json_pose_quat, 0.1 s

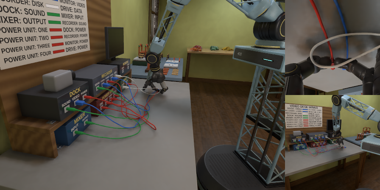R 591 -230 20, -23 -32 -92, 65 -75 10, 4, tips 0 -14 158, 30 108 170, 0 13 160, -30 106 172. Camera 847 884 421, -12 -93 -35, -99 12 2
{"arm": {"position": [0.591, -0.230, 0.020], "rotation": [0.114, 0.922, 0.331, -0.165], "gripper": 0.004, "thumb": [0.000, -0.014, 0.158], "index": [0.030, 0.108, 0.170], "middle": [0.000, 0.013, 0.160], "ring": [-0.030, 0.106, 0.172]}}

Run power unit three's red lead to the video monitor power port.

{"arm": {"position": [0.588, -0.233, 0.042], "rotation": [0.112, 0.922, 0.331, -0.167], "gripper": 0.000, "thumb": [0.000, -0.001, 0.150], "index": [0.030, 0.105, 0.172], "middle": [0.000, -0.008, 0.148], "ring": [-0.030, 0.105, 0.173]}}
